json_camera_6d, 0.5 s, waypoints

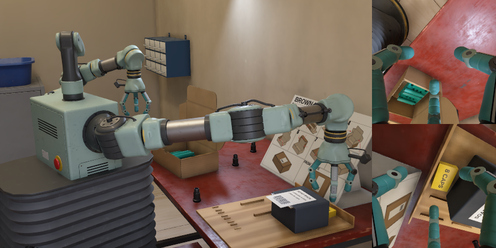R 421 190 1253, 3 97 26, -96 9 -25, 84, tips 0 -52 147, 43 25 147, -42 24 146. L -214 -52 1864, 3 96 26, -9 -26 96, 67, tips 0 41 144, 36 -20 144, -36 -20 144. Base. Camera 604, -3 -96 -26
{"right": {"position": [0.421, 0.190, 1.253], "rotation": [0.264, 0.243, -0.933, -0.964, 0.095, -0.248], "gripper": 0.084, "thumb": [0.000, -0.052, 0.147], "index": [0.043, 0.025, 0.147], "middle": [-0.042, 0.024, 0.146]}, "left": {"position": [-0.214, -0.052, 1.864], "rotation": [-0.995, 0.053, -0.082, -0.093, -0.260, 0.961], "gripper": 0.067, "thumb": [0.000, 0.041, 0.144], "index": [0.036, -0.020, 0.144], "middle": [-0.036, -0.020, 0.144]}, "base": [0.000, 0.000, 0.000]}

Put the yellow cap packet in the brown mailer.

{"right": {"position": [0.423, 0.241, 1.267], "rotation": [0.264, 0.245, -0.933, -0.964, 0.097, -0.247], "gripper": 0.090, "thumb": [0.000, -0.053, 0.147], "index": [0.046, 0.027, 0.147], "middle": [-0.046, 0.026, 0.146]}, "left": {"position": [-0.214, -0.052, 1.864], "rotation": [-0.995, 0.054, -0.081, -0.093, -0.261, 0.961], "gripper": 0.067, "thumb": [0.000, 0.041, 0.144], "index": [0.036, -0.020, 0.144], "middle": [-0.036, -0.020, 0.144]}, "base": [0.000, 0.000, 0.000]}
